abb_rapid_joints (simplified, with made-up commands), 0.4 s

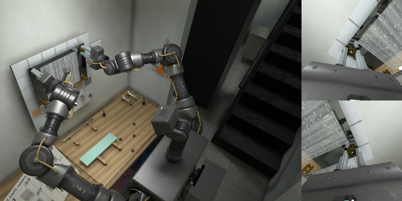R joints 138 24 -116 97 -53 -43 -99, 714 -189 650, 100 -6 0, -1 -20 98, 25. L joints 114 17 -76 86 -62 -57 68, 728 80 650, 100 -5 -1, -3 -41 -91, 26. Torso joints 760. Base. Camera -57 506 1315, 31 -64 -70, -84 -54 12
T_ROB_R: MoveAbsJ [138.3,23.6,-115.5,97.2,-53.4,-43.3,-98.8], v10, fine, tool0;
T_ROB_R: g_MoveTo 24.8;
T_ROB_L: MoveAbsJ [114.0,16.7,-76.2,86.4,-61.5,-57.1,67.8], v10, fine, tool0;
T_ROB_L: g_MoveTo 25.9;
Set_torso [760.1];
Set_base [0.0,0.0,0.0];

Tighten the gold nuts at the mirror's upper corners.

T_ROB_R: MoveAbsJ [129.9,26.9,-101.6,96.0,-58.7,-48.1,-53.3], v150, fine, tool0;
T_ROB_R: g_MoveTo 15.3;
T_ROB_L: MoveAbsJ [124.9,15.8,-94.9,86.6,-56.6,-48.6,26.8], v200, fine, tool0;
T_ROB_L: g_MoveTo 14.9;
Set_base [0.1,0.0,0.0];
